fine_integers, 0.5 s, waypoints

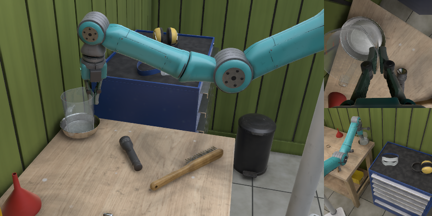R 891 529 114, 15 -2 -99, -43 -90 -5, 4. Camera 61 1047 626, 62 -61 -49, -69 -72 3
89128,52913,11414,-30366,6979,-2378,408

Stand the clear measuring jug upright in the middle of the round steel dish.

89122,52887,11350,-30385,6987,-2342,3200
